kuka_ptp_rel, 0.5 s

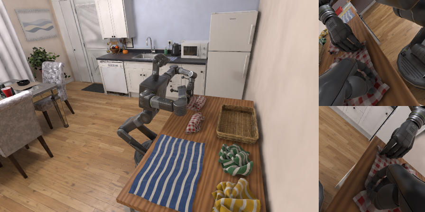R joints 101 19 -87 126 81 -56 21, 292 92 881, 0 0 -100, 1 100 0, 0, tips 17 49 120, 21 62 124, 4 43 123, -13 51 122, -27 53 109. L joints 74 94 -62 131 125 -70 -59, 292 279 880, 0 -2 -100, 1 100 -2, 0, tips 17 -61 119, 20 -72 125, 4 -43 123, -13 -57 122, -28 -59 109. Torso joints 184. Base. Camera 674 -1342 1674, -36 80 -48, 92 38 -6

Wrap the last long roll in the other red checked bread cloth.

R: PTP_REL {A1 1.43, A2 0.07, A3 2.00, A4 -0.97, A5 3.25, A6 -1.11, A7 -1.30}
L: PTP_REL {A1 1.56, A2 -1.25, A3 2.42, A4 -0.95, A5 1.35, A6 -2.79, A7 2.23}
L: SET_thumb({thumb_x 0.6, thumb_y 1.5, thumb_z -0.2})
L: SET_middle({middle_x -0.1, middle_y -3.7, middle_z 0.3})
